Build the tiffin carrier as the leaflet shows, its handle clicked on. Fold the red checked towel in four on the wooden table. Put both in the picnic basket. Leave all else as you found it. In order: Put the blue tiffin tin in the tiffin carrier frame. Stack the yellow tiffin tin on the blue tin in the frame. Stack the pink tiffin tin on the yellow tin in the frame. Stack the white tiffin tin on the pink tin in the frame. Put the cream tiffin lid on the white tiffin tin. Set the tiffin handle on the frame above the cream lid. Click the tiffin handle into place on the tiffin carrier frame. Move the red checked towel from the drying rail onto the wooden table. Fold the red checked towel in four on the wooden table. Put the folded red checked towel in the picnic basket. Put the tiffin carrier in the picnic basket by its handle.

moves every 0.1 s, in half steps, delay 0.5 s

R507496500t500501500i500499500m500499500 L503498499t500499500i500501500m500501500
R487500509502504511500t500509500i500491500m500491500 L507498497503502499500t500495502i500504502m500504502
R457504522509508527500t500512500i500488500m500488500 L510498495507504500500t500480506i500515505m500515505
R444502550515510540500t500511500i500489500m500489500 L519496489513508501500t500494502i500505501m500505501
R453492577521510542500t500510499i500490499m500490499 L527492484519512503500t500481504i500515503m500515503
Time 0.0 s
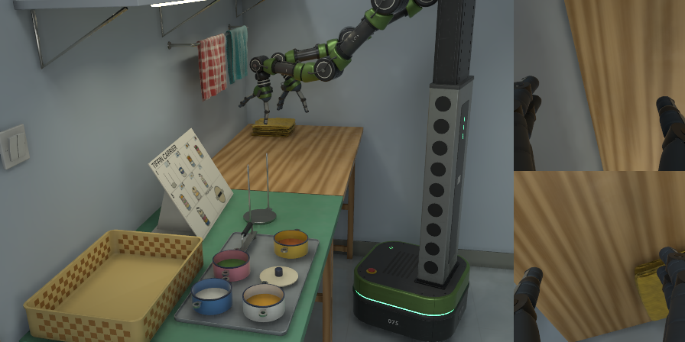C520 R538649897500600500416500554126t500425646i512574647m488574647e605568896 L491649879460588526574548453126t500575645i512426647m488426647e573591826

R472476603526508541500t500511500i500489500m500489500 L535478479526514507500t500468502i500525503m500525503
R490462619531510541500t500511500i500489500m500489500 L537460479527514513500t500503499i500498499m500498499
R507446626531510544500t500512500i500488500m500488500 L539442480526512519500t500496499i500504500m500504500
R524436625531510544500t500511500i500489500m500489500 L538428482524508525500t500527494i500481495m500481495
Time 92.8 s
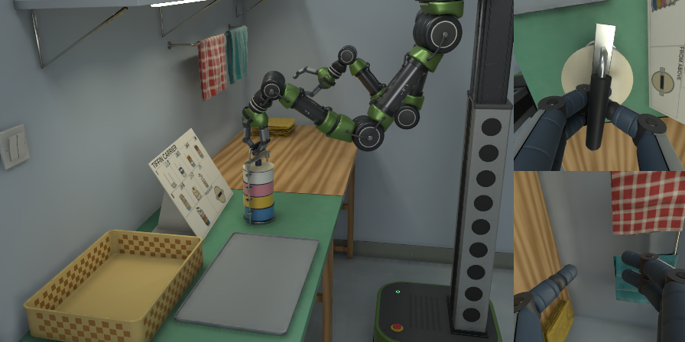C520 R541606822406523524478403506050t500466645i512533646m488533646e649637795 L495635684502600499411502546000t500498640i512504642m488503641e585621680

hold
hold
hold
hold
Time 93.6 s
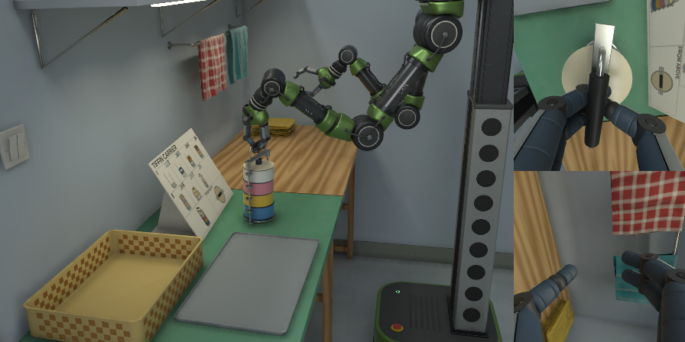C520 R541606822406523524478403506050t500466645i512533646m488533646e649637795 L495633683501600499411502546000t500498640i512504642m488503642e585621680

hold
hold
L504492500
hold
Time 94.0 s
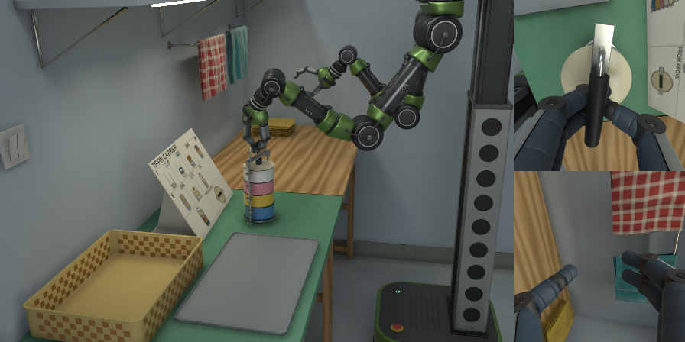C520 R541606822406523524478403506050t500466645i512533646m488533646e649637795 L495633683501600499411502546000t500498640i512504642m488503642e585621680

hold
hold
hold
hold
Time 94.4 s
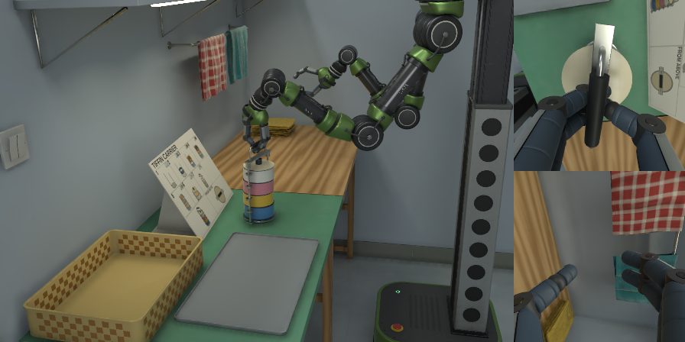C520 R541606822406523524478403506050t500466645i512533646m488533646e649637795 L495633683501600499411502546000t500498640i512504642m488503642e585621680

hold
L503500502t500486491i500511494m500511494
L503506502t500497498i500503499m500503499
L503506502t500501500i500499500m500499500
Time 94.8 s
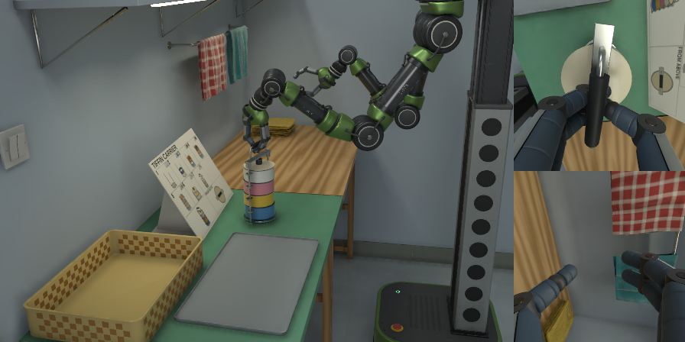C520 R541606822406523524478403506050t500466645i512533646m488533646e649637795 L495633683501600499411502546000t500498640i512504642m488503642e585621680

Lt500502499i500498499m500498499
Lt500505500i500493500m500494500
Lt500518504i500482503m500483503
L503498499t500528505i500472504m500475504
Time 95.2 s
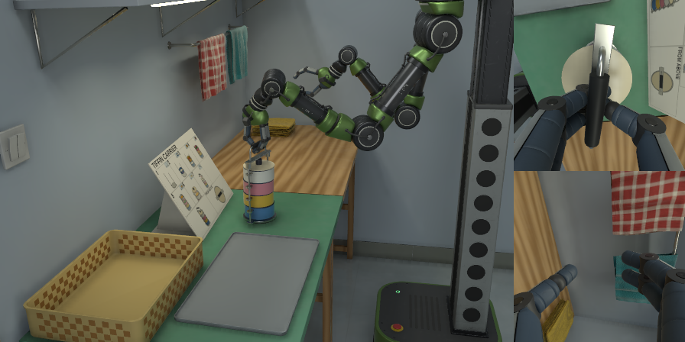C520 R541606822406523524478403506050t500466645i512533646m488533646e649637795 L495634683501600499411502546000t500499640i512503643m488502642e585621680

Lt500533506i500469505m500473505
Li500477503m500477503
Li500488501m500487501
hold
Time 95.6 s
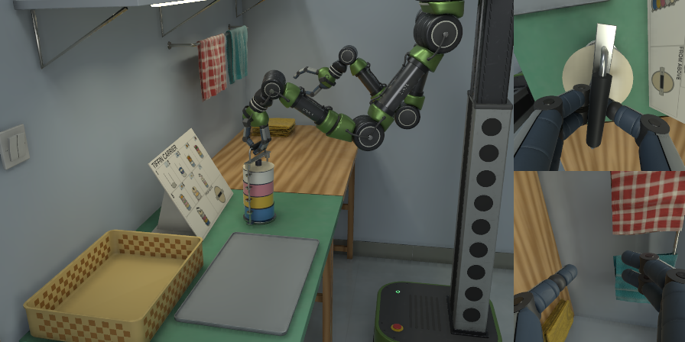C520 R541606822406523524478403506050t500466645i512533646m488533646e649637795 L495635684501600499411502546000t500501639i512500642m488499642e585621680

hold
hold
Lm500499500
L504494500
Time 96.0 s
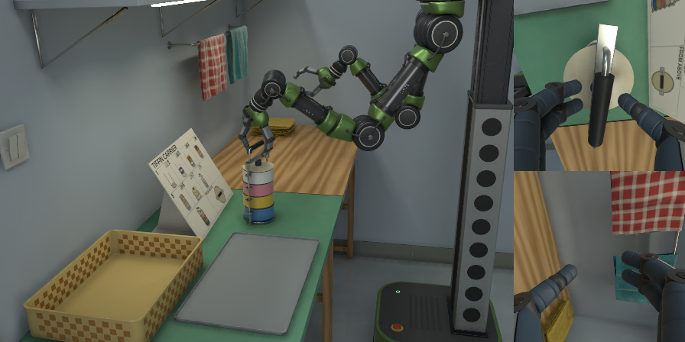C520 R541606822406523524478403506050t500466645i512533646m488533646e649637795 L495635683501600499411502546043t500531645i512470647m488472647e585621680

L503480499
L503460499
L502438501
L502424501i500501500m500501500
L503418502497504501500t500494499i500506499m500505499
L505420503492510505500t500498501i500502500m500502500
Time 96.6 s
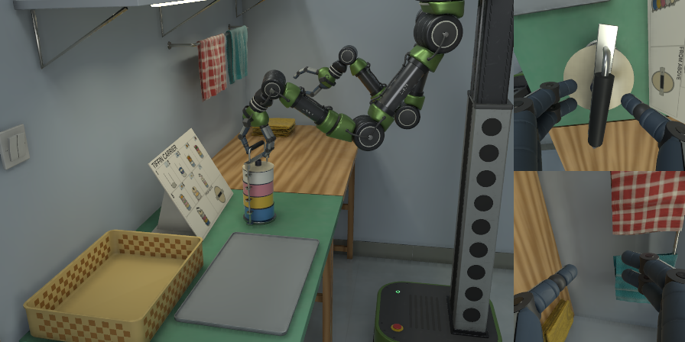C520 R541606822406523524478403506050t500466645i512533646m488533646e649637795 L496634683501600499411502546049t500533645i512467647m488467647e585621680

L509438508481526511500t500491499i500507499m500507499
L514458511469542518500t500501501i500499500m500499500
L520480517453560525500m500499500
L522490521443572530500
